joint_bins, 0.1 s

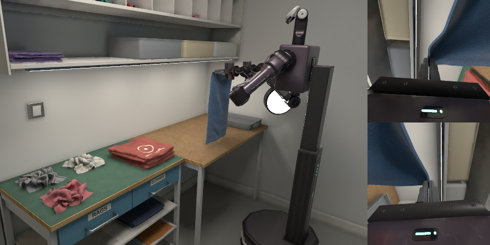R joints 4 10 -43 138 61 -42 -121, 514 -119 1346, 99 0 -10, 10 -1 99, 3. L joints 34 44 -69 139 80 -56 -96, 514 150 1346, 99 0 -11, -11 0 -99, 3. Torso joints 945. Base. Camera -424 1765 1517, 57 -77 -28, -80 -60 3

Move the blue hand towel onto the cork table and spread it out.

128 128 128 128 128 128 128 7 128 128 128 128 128 128 128 0 128 128 128 128
